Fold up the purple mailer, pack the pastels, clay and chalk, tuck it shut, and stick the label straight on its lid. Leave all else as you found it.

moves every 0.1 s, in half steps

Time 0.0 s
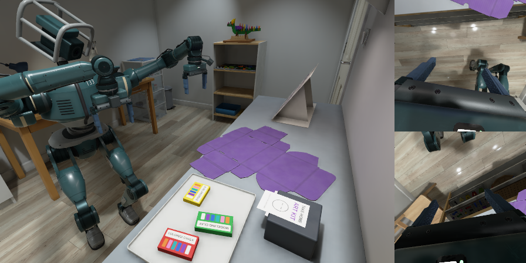C527 R422578418500600500571500570110e357534381 L494569499500600500428500431110e457540560

hold
R500496500 L500496500
R500482500e500482500 L500482500e500482500
R500464500e500464500 L500466500e500464500
R500450500e500452500 L500450500e500452500
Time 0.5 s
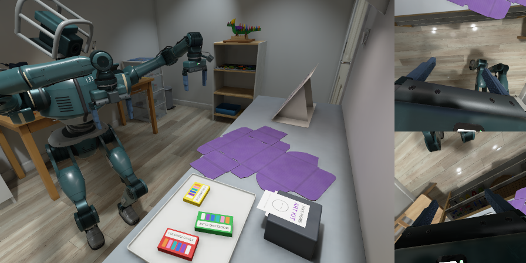C527 R422573418500600500571500570110e357531381 L494564499500600500428500431110e457536559

R500446500e500450502 L500444500e500450498
R500448500e500452502 L500448500e500452498
R500454500e500456500 L500454500e500456500
R500456500e500456500 L500456500e500456500
R500458500e500456500 L500458500e500456500
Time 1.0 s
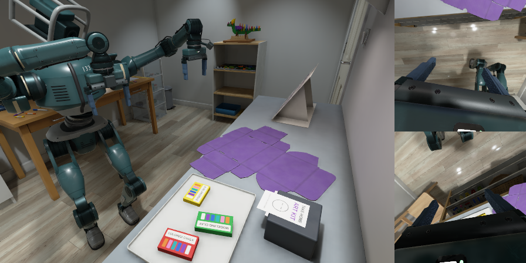C527 R422560418500600500571500570110e357518382 L494551499500600500428500431110e457524559

R500466500e500460498 L500466500e500462502
R500482500e502474498 L500482500e501474504
hold
hold
hold
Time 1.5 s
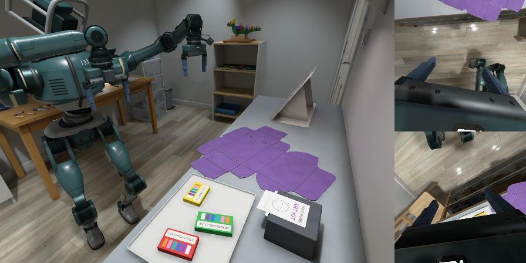C527 R422557418500600500571500570110e357513381 L494548499500600500428500431110e457518560

hold
hold
B502502501
B506505505
B512510510
B517516514
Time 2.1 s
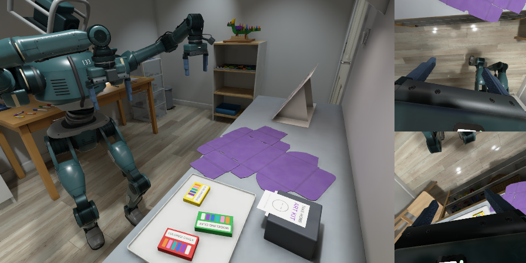C527 R426557419500600500570500571110e362513381 L497548501500600500429500430110e459518561

B523521518
B528525522
B532529526
B535533528
B538536531
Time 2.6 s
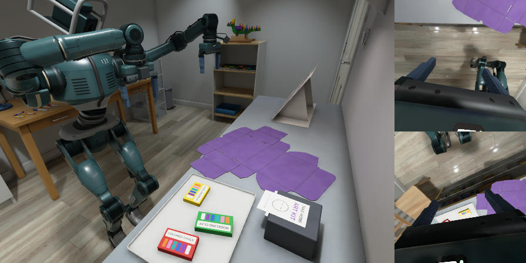C527 R451557425500600500564500576110e390513382 L515548513500600500435500424110e472518569

B540538533
B542539535
B543540535
B543540535
B542540534
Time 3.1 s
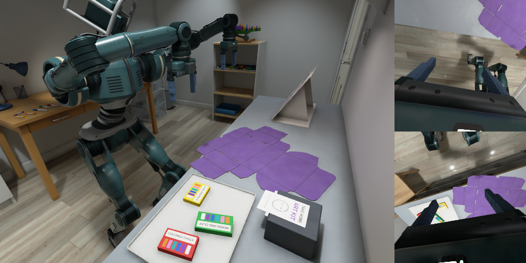C527 R488557438500600500554500584110e433513388 L541548533500600500445500417110e491518584

B541538533
B539536532
B536534530
B533531527
B529527524
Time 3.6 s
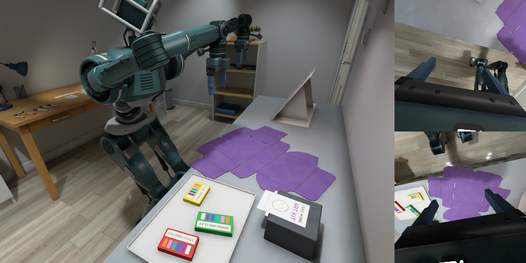C527 R520557454500600500545500589110e470513398 L562548554500600500454500411110e506518599

B524522520
B519517515
B514512511
B509507507
hold
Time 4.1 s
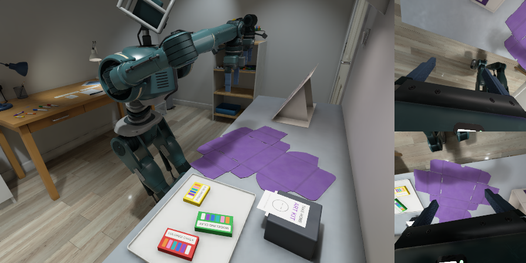C527 R534557462500600500540500592110e487513404 L570548565500600500459500409110e513518606

hold
hold
hold
hold
E496502
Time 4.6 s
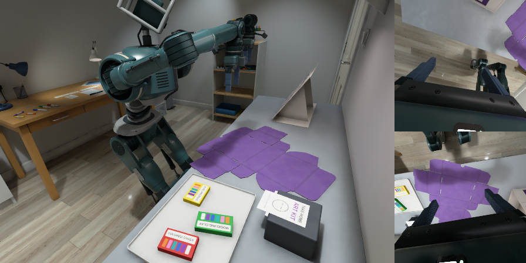C527 R534557462500600500540500592110e487513404 L570548565500600500459500409110e513518606

E476512
E444528
E412544
E393554
E395553
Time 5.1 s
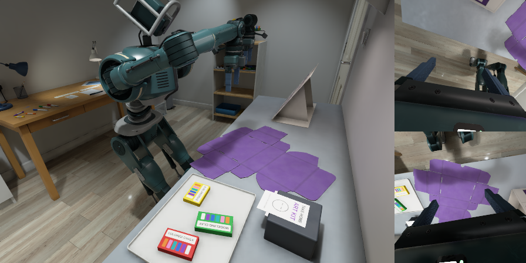C527 R534557462500600500540500592110e488513404 L570548565500600500459500409110e513518606

E419541
hold
hold
hold
hold
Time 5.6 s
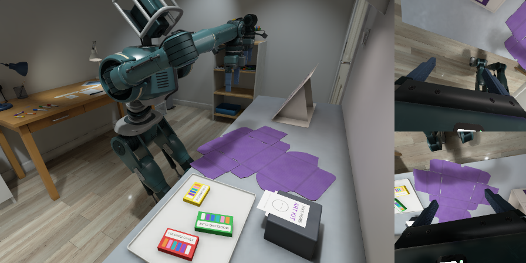C527 R534557462500600500540500592110e488513404 L570548565500600500459500409110e513518606

hold
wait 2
R506518493507520506460 L487522466500488504485e509508496
R511536486516542511460 L473542433501478506500e520516491
R515548480520552515460 L467554416500472509500e527516486
R516546482520552515460 L467552416500472509500e525504482
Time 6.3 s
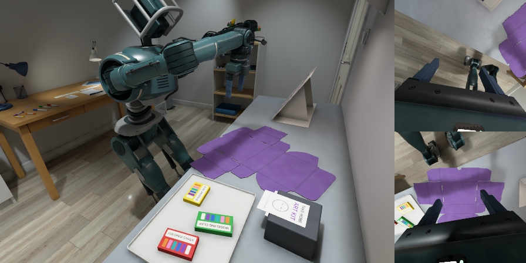C527 R536564460493599511564496577086e487518401 L565556552496600500473498404095e516520605

R517544484519552513460 L466552419500472509500e525492478
R516544482519552513460 L465552417499472507500e525486473
R516544482519550513460 L467550416499472507500
R517544484519550513460 L467552416498472510500e533494466
R519544483519552513460 L468552418498472510500e536498462
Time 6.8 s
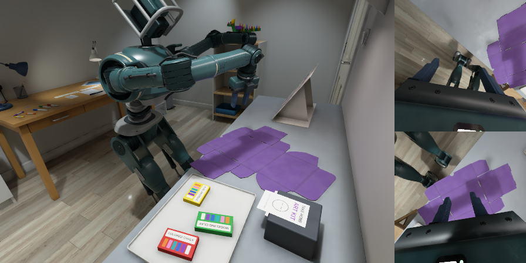C527 R541575455491594532592495539041e485527394 L557570530488599498498497400095e524518597

R519544483519552513460 L468552418498472510500e536494458
R519542483519550513463 L468550418499470507500e535488452
R521542482519550513500 L467552416499470507500e537488444
R521544482519552513500 L467552416499472507500
R522544481519552513500 L468552418500472509500
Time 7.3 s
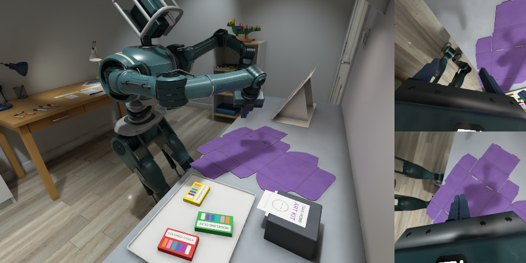C527 R546587451499587550600505493000e481537387 L548583509482598494524498403095e533515584

R522542480519550513500 L468550418500472509500
R522542480519550513500 L470552417497472508500
R522542480519552513500 L470552417497472508500e530504425
R522544481519552513500 L470550417499472507500
R522542481519550513500 L470550417499472507500
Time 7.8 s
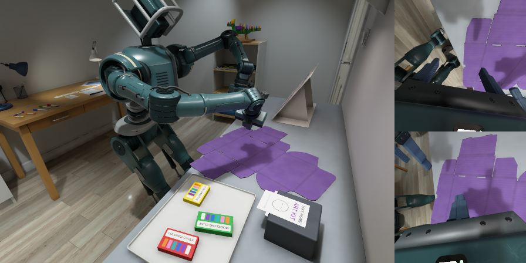C527 R552598446515578561585522452000e476546382 L540597487477597488548501412095e542516565

R523542479519550513500 L470552417500472509500
R523542477519552513500 L470552417500472509500
R521540478518548512500 L472548421499474507500e513520424
R514526487511530506500 L482530449497482503500
R505510496503512503500
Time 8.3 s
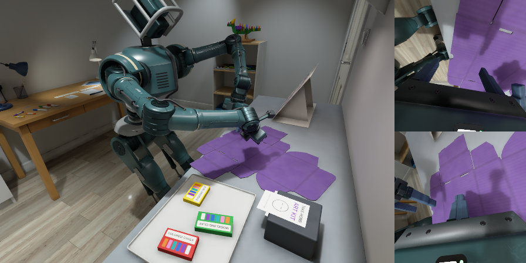C527 R557607441531571564560538429000e471553379 L534608469474595483565504424095e546522546

hold
hold
R501528502e505510507 L500526496
R502556505e507522512 L500552491
R502564505 L499560494
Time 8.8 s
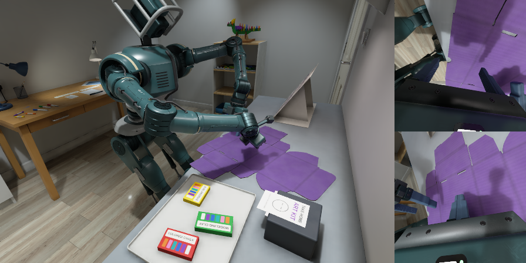C527 R557614442530571563560538429000e472555380 L534615468474595482565503424095e547524544

R502552499 L500550496
R500536500 L500536500
R498524501 L498524501
R497514508500492500500 L490516502502492499500
R494512516501484502500 L477514503503484501500e501508502
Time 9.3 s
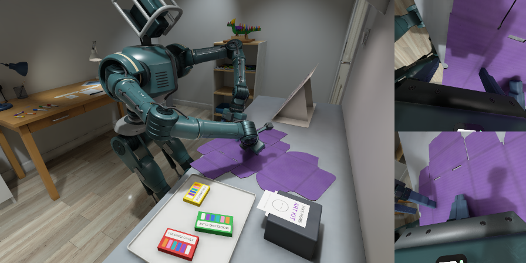C527 R557619442529571564562537431000e472560382 L533620468477595480568501426096e548528542

R488512527501476502500 L463514505504478505500e501508508
R486512537501470502500 L453512508503474507500
R484512542501466502500 L448512506503472507500
R483512545501466502500 L448512501503470507500
R483512545501466502500 L450512500504472509500
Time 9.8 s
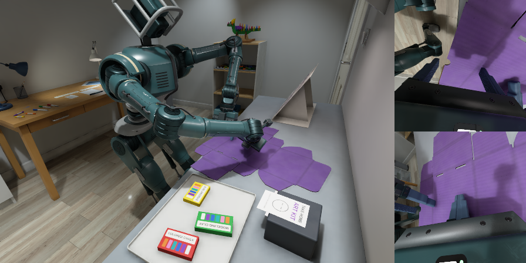C527 R554619448513571569577537448000e477561387 L524620468484595474585500447095e547524542

R483512545501468502500 L447512499504474509500
R483514540501472502500 L443512495505482511500e473442420
R485512535501476502500 L462512497504484509500e441398377
R489512525 L486510498503486507500e447426405
Le484486468
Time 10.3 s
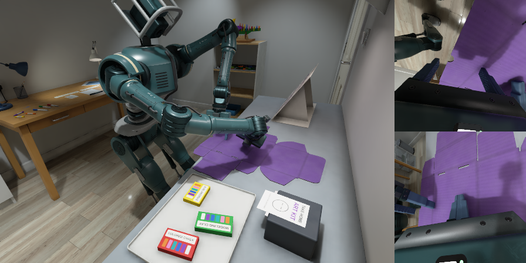C527 R551619453501571570585536463000e482562392 L517620467487595472592502461095e536505522

R494512516501496502500
hold
L497512503
R496512511502502504500 L501512506502504504500
R497510499502524504500 L517510519503526503500
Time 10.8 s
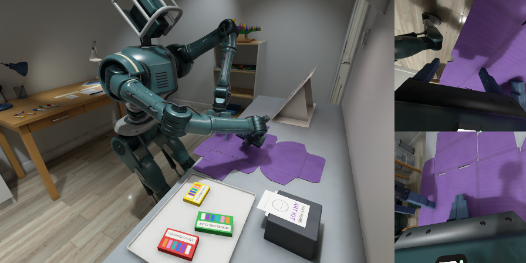C527 R551619454501571570585537461000e482562392 L517620468486595472591501458094e536505522

R501510488501542502500 L533508529503544503500
L528510525503528503500
R497512493499500503500 L507510506503498503500
R496510500499482503500 L488508492505480502500
R493510505497476503500 L482508488503474503500
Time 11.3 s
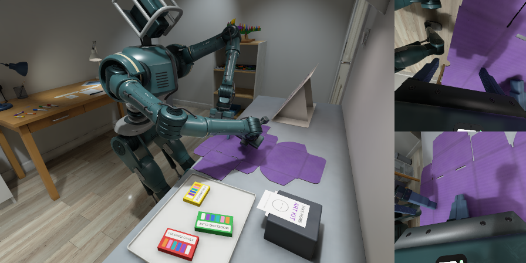C527 R552619453508570571581537454000e478562389 L520620470484595474587501451096e542511532

R494510507497476503500 L478508486502476504500e476474445
R493510510499478503500 L478508486502482505500e474478446
L483508490502490505500e485492467
Le501508493
hold
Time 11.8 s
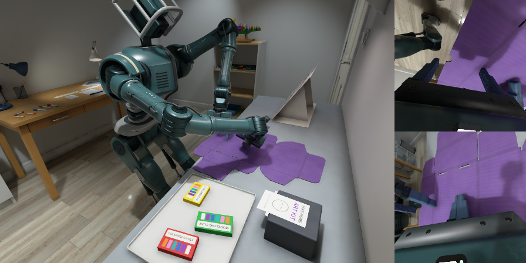C527 R551619454499571570585537463000e482562392 L518620468487595473593502462095e535504521

hold
R499510498500522500500 L508508514500526504500
R501510488500540500500 L523508527500544504500
hold
R498510495499502503500 L504508505503502503500
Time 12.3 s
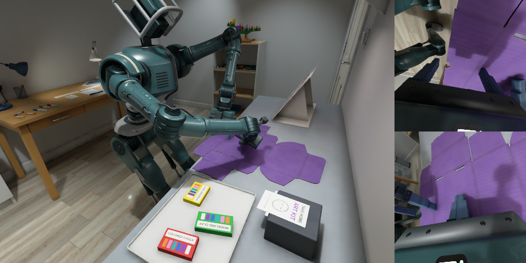C527 R551619453512570570578537450000e477562387 L521620471481595474583502445094e543513534

R496510500499484503500 L489508494505482502500
R495510504499476503500 L482508488503476503500
R494510507499476503500 L478508486502478504500
R493510510499480503500 L479508487502484504500e479482452
L485508491502490505500e490494472
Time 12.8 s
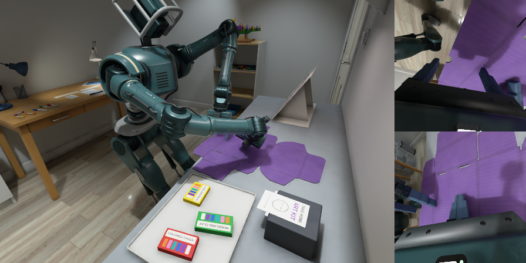C527 R551619453499571571585537463000e481563392 L518620468487595472592501461095e537505523

Le501508493
hold
hold
R501510497500522500500 L508508514500526504500
R502510490500540500500e464492459 L524508529500544504500
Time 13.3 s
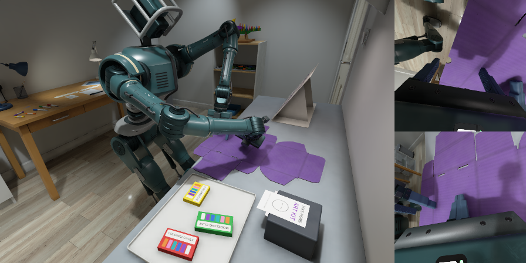C527 R551619453507570571582537456000e480563391 L519620469484595474588502452094e538506525

R502510490 L520508522
R499510494499502503500 L504508505503502503500
R497510499499484503500 L488508492505484502500
R495510504497478503500 L481508487503478503500
R497510508496478502500 L478508486502478504500
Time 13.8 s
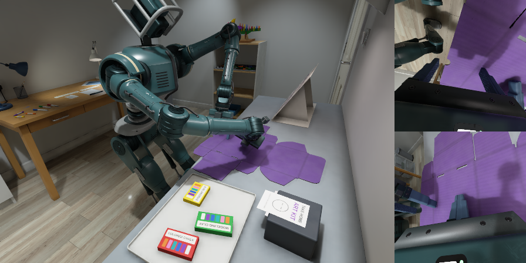C527 R551619453504571571583538458000e479562390 L520620469485595473590502456095e540509529

R496510511498480501500 L480508485502482504500
hold
L489508496
hold
hold
R497506508 L491504500
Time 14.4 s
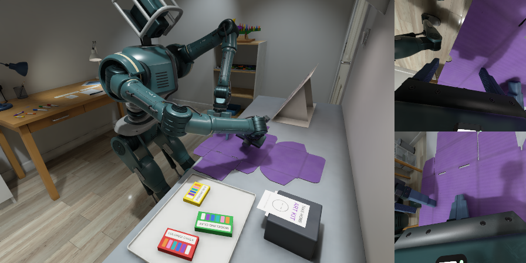C527 R551619453499571570585537463000e482562392 L518620467487595473592502462095e536505522

R497496508e502492504 L491494500e506498504
R499486507e502482504 L493484499500500504500e506490504
R500484504500498500500e502482504 L497482499e507488506
Re501490502 Le507496506
hold
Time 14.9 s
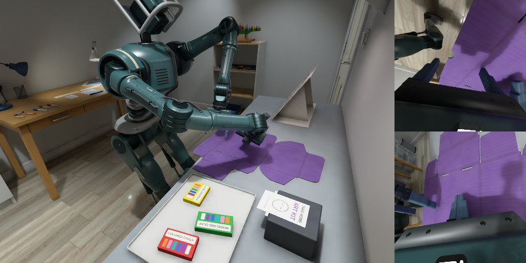C527 R550617455498571570586537464000e482559393 L517617467485595473592503462095e537502522

hold
hold
R502500486500530500500 L521502517500530500500e537544564
R504500474502554499500 L537502534500554500500
R502500479502542499500 L532502532500542500500
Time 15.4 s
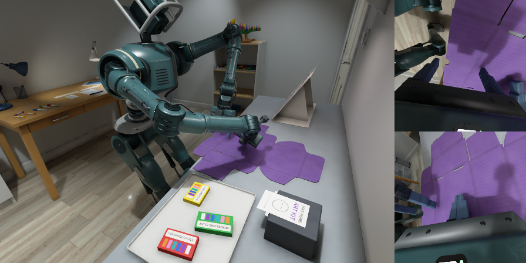C527 R551617451515571569575537446000e477558387 L522617472479595477581504442095e543510534

R499498494502516499500 L512502512500518500500
hold
hold
hold
hold
Le505512511
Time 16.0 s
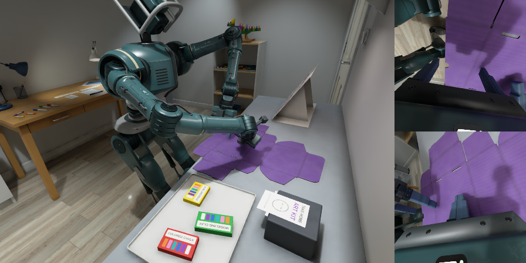C527 R551617451517570569574538444000e475558385 L522618472478595478579504439095e544513537

L498500501e513538529
L498500501e518560545
Le516570552
Le512576552
Le507580545
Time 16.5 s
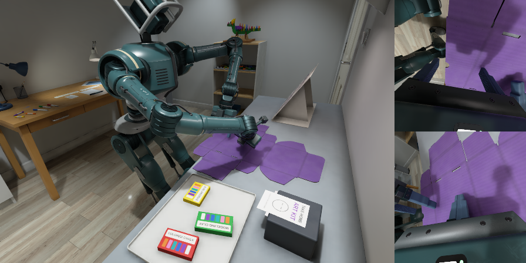C527 R551617451517570569574538444000e475558385 L522617472478595478579504439095e548527548

Le504578538
Le497576534
L499502498e493580529
Le489580525
Le485580524
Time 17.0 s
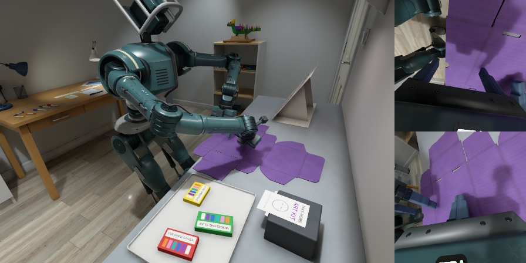C527 R551617451517570569574538444000e475558385 L522617472478595478579504439095e547547556

Le479580518
Le477578512
Le473578508
Le469576505
Le465576500
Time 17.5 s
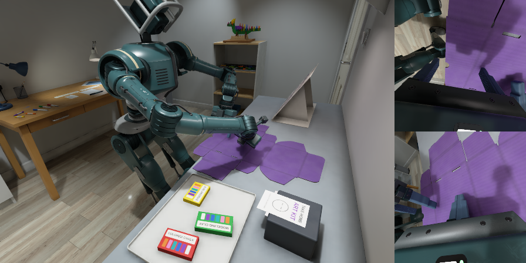C527 R551617451517570569574538444000e475558385 L522617472478595478579504439095e541568560

L499500498e462574493
Le463568490
hold
hold
hold
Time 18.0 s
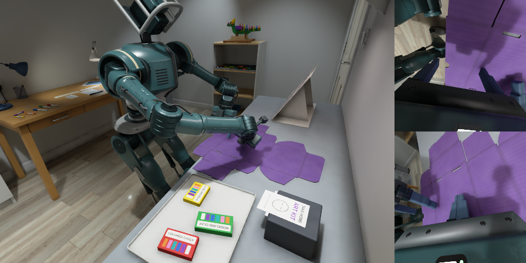C527 R551617451517570569574538444000e475558385 L522617472478595478579504439095e534580558

R502514499 L500512500
R502526499498500501500 L500524500499500498500
R501522502 L498520501
R499512503500498500500 L497510497500498500500
R499510507501490502500 L490508493501490502500
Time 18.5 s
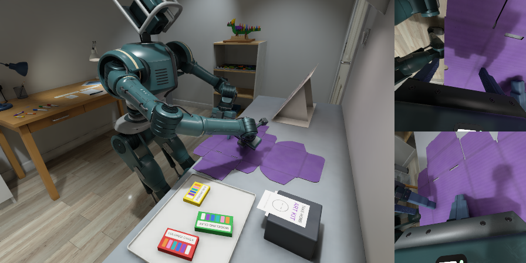C527 R551619451517571569574537444000e475559386 L522620472480595477580502440095e533581559

R498510510501482502500 L484508489501482502500
R498510516500474500500 L478508484502478504500
R498510521500472500500 L475508483502476504500
R499510522500474500500 L475508483500478504500
R498510521500480500500 L480506485501484506500
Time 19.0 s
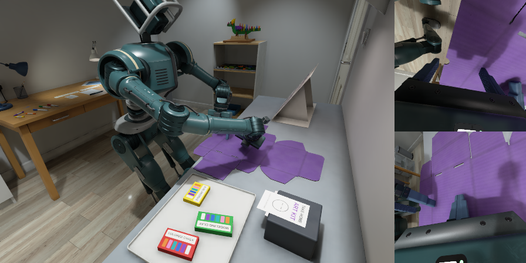C527 R551619452503571570583537459000e480560391 L519620469487595473590500457095e531584557

R497510517 L484506489501492506500
hold
R498510510503498501500
hold
R498508510501498502500
